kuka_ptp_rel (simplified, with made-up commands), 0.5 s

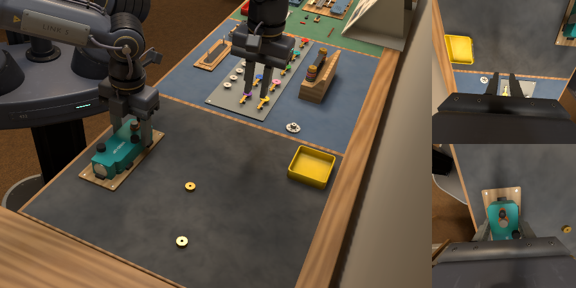R joints -19 62 42 86 -53 71 -53, 399 127 35, 0 0 -100, 74 67 0, 57. L joints 12 19 -2 87 -20 70 -56, 459 375 138, 0 0 -100, -74 -67 0, 23. Torso joints 476. Base. Camera 1118 -32 643, -68 34 -65, 39 92 7

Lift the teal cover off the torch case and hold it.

R: PTP_REL {A1 0.39, A2 -0.17, A3 1.34, A4 -0.41, A5 -0.25, A6 1.38, A7 0.07}
R: GRIP(52.5)
